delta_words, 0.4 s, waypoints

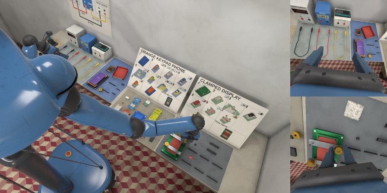R 322 1020 447, 0 100 0, 99 0 -15, 32. L -487 850 958, 41 77 50, 78 0 -63, 94. Base. Camera 1879, 6 80 60, 100 -8 0

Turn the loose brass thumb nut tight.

R down 1 ccw 53 L right 0 B500500500
